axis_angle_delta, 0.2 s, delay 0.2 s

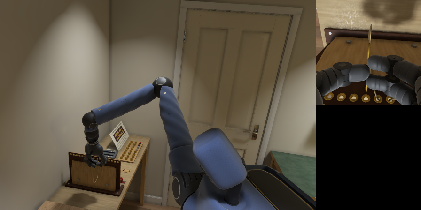R 444 -804 213, -9 -19 -98, 91 -42 0, 0, tips 0 -10 159, 15 8 160, -15 8 160. Base. Camera 442 475 1073, -26 -91 -33, -97 25 7

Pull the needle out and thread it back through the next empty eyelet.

position: -0.8 -1.7 0.1; rotation: -0.91 0.41 0.00 7.0; gripper: 0.0; thumb: 0.0 0.5 -0.4; index: 0.0 -0.2 -0.1; middle: 0.0 -0.4 -0.2
base: 0.0 0.0 0.0
